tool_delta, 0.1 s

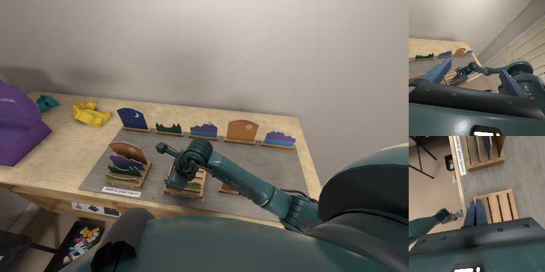R -119 516 273, -50 86 8, 16 0 99, 2. L -298 80 202, 84 32 44, 54 -40 -74, 110. Base. Head -21 47. Camera 604, 0 73 68, 100 0 0

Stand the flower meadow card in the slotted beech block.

R499500503500500500498 B500500500 E500499
